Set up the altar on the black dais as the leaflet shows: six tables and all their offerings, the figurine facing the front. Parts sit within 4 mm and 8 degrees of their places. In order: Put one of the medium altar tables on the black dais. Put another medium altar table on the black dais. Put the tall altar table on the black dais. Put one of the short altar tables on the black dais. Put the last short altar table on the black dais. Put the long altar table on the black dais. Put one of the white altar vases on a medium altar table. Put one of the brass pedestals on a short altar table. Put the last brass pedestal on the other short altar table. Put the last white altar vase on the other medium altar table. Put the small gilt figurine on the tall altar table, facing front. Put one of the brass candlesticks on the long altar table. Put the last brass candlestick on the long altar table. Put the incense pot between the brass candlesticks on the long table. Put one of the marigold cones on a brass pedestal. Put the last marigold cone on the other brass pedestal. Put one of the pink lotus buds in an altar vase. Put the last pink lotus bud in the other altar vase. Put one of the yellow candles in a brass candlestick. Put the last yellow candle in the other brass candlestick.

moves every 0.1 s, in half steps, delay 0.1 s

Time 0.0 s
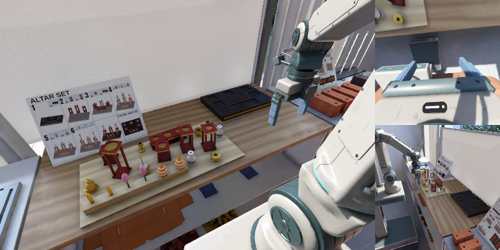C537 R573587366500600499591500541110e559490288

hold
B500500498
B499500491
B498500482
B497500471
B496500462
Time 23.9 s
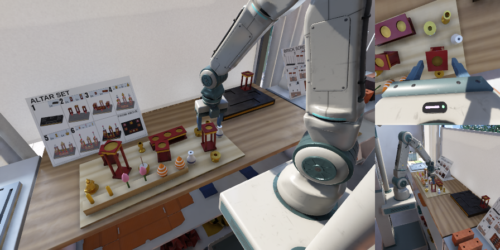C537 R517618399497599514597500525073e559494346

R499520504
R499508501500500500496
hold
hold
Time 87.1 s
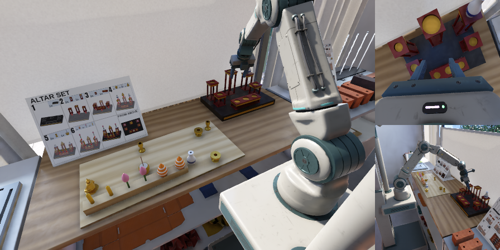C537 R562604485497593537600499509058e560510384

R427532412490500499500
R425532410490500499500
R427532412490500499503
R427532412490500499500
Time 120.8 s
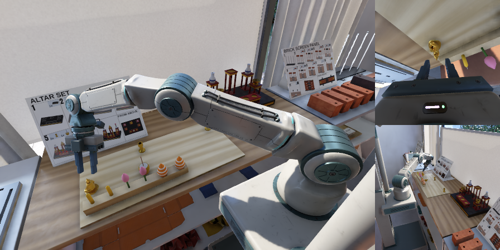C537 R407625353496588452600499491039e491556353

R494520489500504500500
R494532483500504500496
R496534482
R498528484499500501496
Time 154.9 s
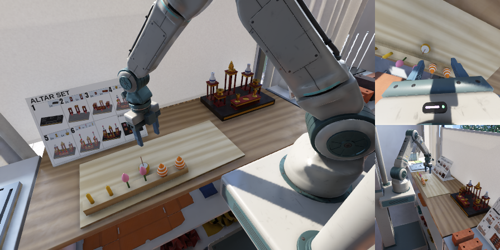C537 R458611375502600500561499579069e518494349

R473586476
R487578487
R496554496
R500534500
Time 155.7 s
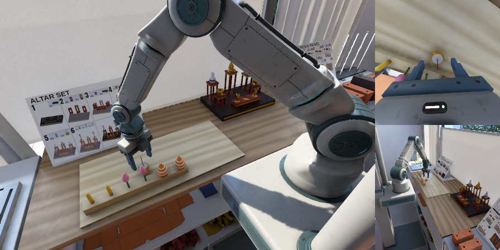C537 R451632368501600499558500582069e506507349

hold
R501512501500500500496
R501526501
R500540500501500501496
R500542500
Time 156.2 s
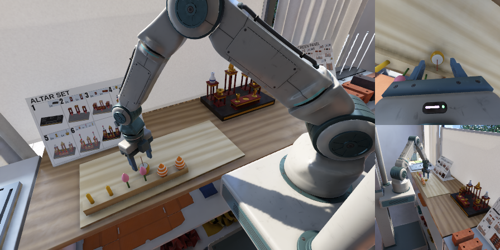C537 R451634368501600499558500582065e505508350

R501534499500500500496
R500524500
R500512500500500500496
hold
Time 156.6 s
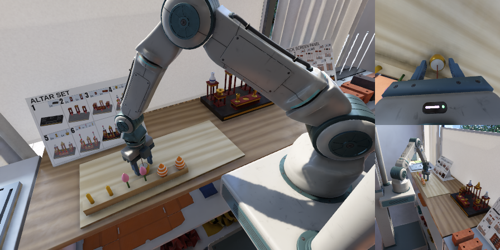C537 R451641368501600500558500582057e502512350

R500500500500500500497
hold
R500500500500500500496
hold
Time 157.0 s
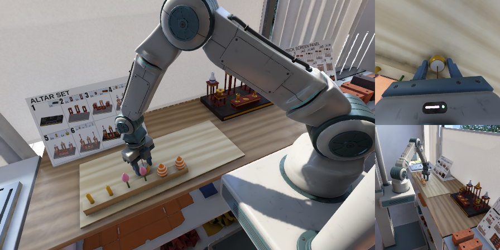C537 R451642368501600500558500582050e501513350

R501498501500500500496
hold
R500498500500500500496
hold
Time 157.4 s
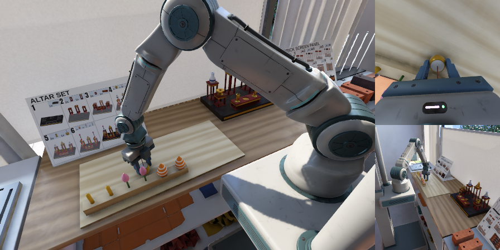C537 R451641368501600500558500582042e502513350

R500500500500500500496
hold
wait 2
R501480499
R501458499
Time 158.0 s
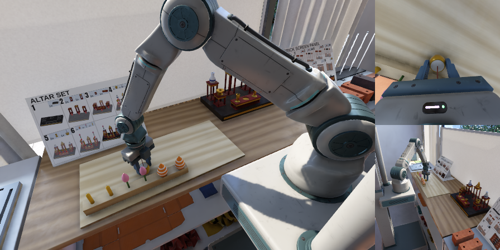C537 R451641368501600500558500582041e501513350

R500430500
R504414504
R527414524
R553428546
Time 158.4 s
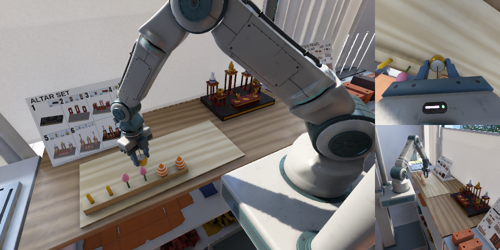C537 R452627369501600500558500582041e507505349

R574450567
R584468577
R590480580
R590486580
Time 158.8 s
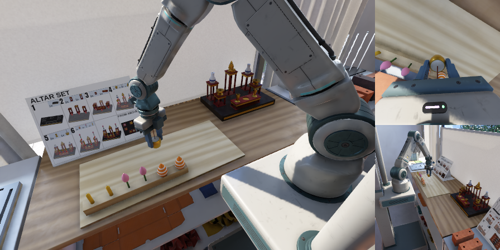C537 R467618382501600499558500582041e518495354

R590486580
R593486579
R593486579e548482528
R591486581
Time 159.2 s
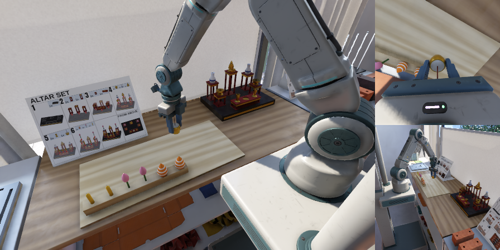C537 R485615398501600499558500582041e529490362

R590486580
R591486581
R593486579
R590486580
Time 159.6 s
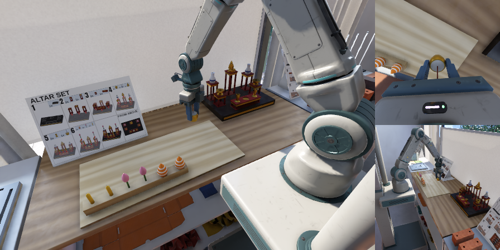C537 R504612414500600499558501582041e539488368

R590486580
R591486581
R591486581
R591488578
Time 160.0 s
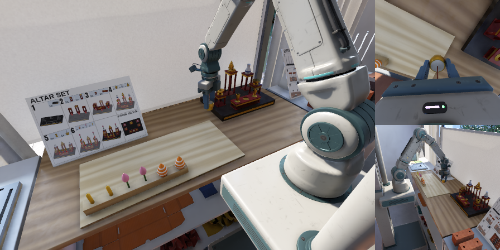C537 R522610430500600499558501582041e549487375

R590488580
R590490580
R593492579
R593496579
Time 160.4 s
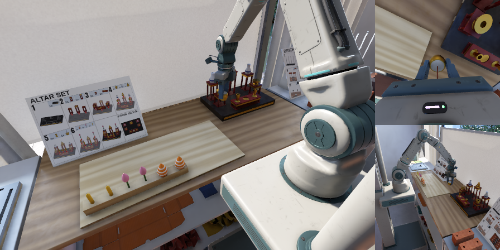C537 R540608446500600499558501582041e557489382

R591498578
R590502580
R590510580
R589520578
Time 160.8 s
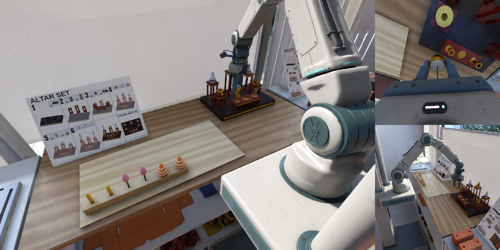C537 R559607462500600499558501582041e565495391

R580536570
R567550557
R541556535
R520554517
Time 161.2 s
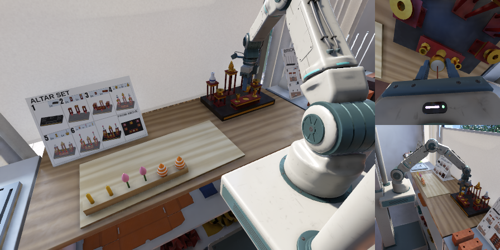C537 R574616475500600498558501582041e573505402

R504544504
R500532500
R499516499
hold
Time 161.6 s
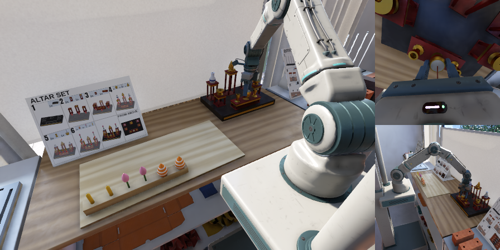C537 R575624476500600499558501582041e574511406

R500498500
hold
hold
R499506499
R500512497
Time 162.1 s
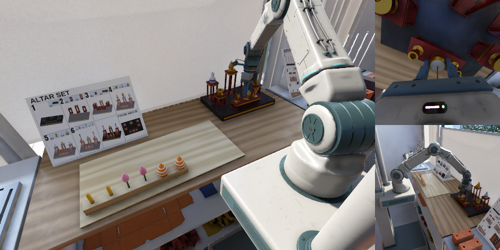C537 R575624476500600499558501582041e574511407

R500516497
R500512500
R500510500
R500508500
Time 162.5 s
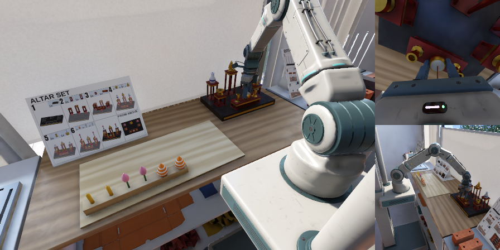C537 R575627476500600499558501582041e574512407

hold
hold
hold
R500500500500500500515
hold
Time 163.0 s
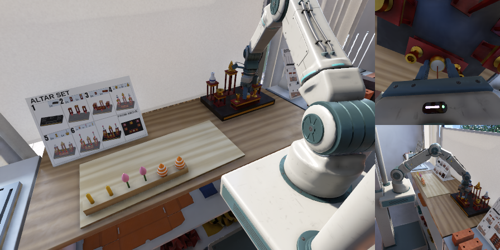C537 R575628476500600499558501582041e574513408

hold
hold
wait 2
R500482500
R500462500
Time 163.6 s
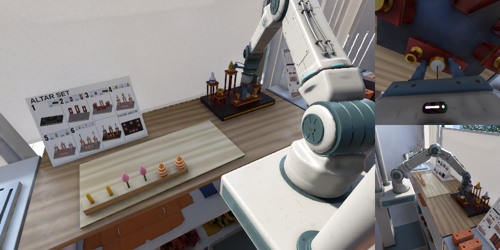C537 R575628476500600499558501582056e574513408

R500440500
R499428496
R491412489500498500500
R481402479500496500500
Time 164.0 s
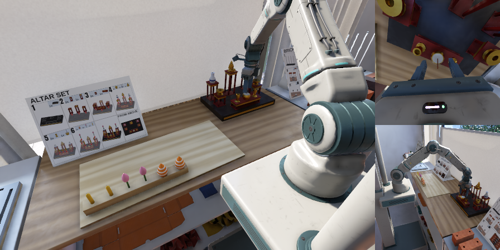C537 R575615475500600499558501582056e574508404

R466406464501494501500e481438442
R453418445501494501500e478436437
R440436430501492501500e478438431
R431454422500490503503
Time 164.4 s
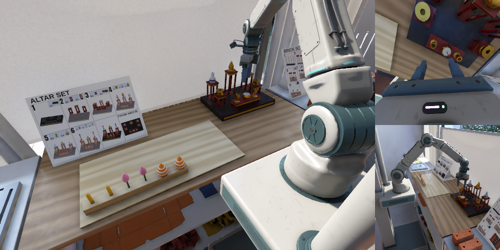C537 R567597467499600500554500584056e572495393

R427474417500488503500
R424486415500488503500
R425496413500488503500
R424502412500488503500
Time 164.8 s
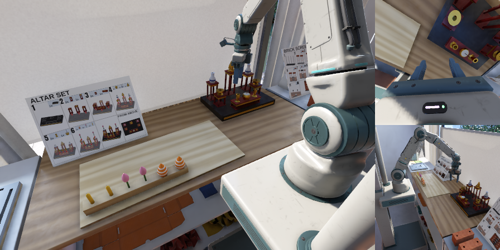C537 R553592450498600501547500588059e568485379

R425508413500490503500
R423514413501490504500
R424518415501490504500
R424522415500488503500
